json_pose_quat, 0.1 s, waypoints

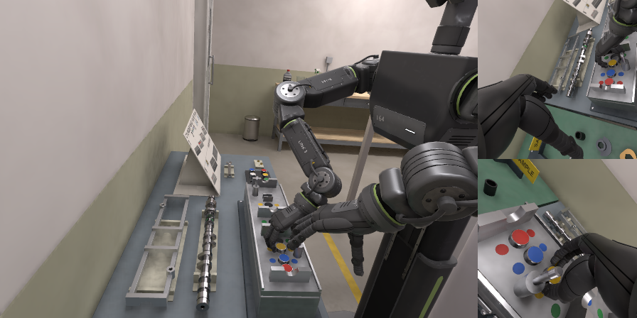R 428 89 969, 0 0 -100, 100 7 0, 32, tips 12 17 105, 20 61 105, 6 62 106, -8 34 51, -18 34 47. L 453 314 1151, 0 0 -100, -67 74 0, 81, tips 13 10 103, 18 -89 104, 3 -90 105, -11 -90 102, -24 -88 86. Base. Camera 679 625 1454, -19 -90 -40, -98 18 8
{"right": {"position": [0.428, 0.089, 0.969], "rotation": [0.000, 0.680, 0.733, 0.000], "gripper": 0.032, "thumb": [0.012, 0.017, 0.105], "index": [0.020, 0.061, 0.105], "middle": [0.006, 0.062, 0.106], "ring": [-0.008, 0.034, 0.051], "little": [-0.018, 0.034, 0.047]}, "left": {"position": [0.453, 0.314, 1.151], "rotation": [0.001, -0.359, 0.933, 0.000], "gripper": 0.081, "thumb": [0.013, 0.010, 0.103], "index": [0.018, -0.089, 0.104], "middle": [0.003, -0.090, 0.105], "ring": [-0.011, -0.090, 0.102], "little": [-0.024, -0.088, 0.086]}, "base": [0.000, 0.000, 0.000]}

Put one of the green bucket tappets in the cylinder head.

{"right": {"rotation": [-0.004, 0.680, 0.733, -0.002], "gripper": 0.033, "thumb": [0.013, 0.017, 0.105], "index": [0.020, 0.060, 0.105], "ring": [-0.008, 0.034, 0.054], "little": [-0.018, 0.033, 0.048]}, "left": {"rotation": [0.002, -0.363, 0.932, 0.000]}}
